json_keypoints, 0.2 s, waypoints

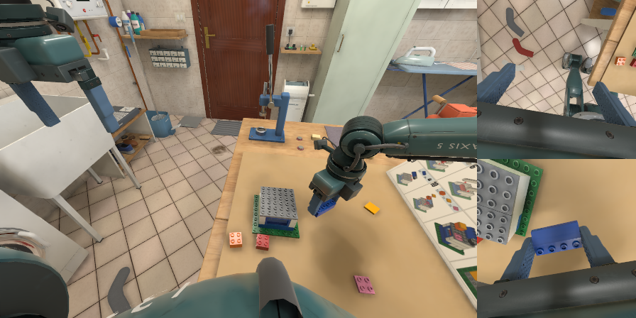R 407 -160 99, 1 0 -100, 60 -80 0, 62. L 333 328 336, 0 0 -100, 0 -100 0, 110. Base. Camera 112 14 487, 74 12 -66, 16 -99 0
{"right": {"points": [406.3, -160.3, 219.5, 382.3, -126.9, 99.4, 431.5, -193.1, 99.5]}, "left": {"points": [333.2, 328.2, 456.1, 333.3, 263.3, 336.1, 333.2, 393.3, 336.1]}, "base": [0.0, 0.0, 0.000]}

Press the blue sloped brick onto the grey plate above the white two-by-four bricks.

{"right": {"points": [409.3, -149.9, 235.2, 380.4, -128.8, 115.0, 439.9, -171.0, 115.4]}, "left": {"points": [333.2, 328.2, 456.0, 333.4, 263.3, 336.0, 333.3, 393.3, 336.1]}}
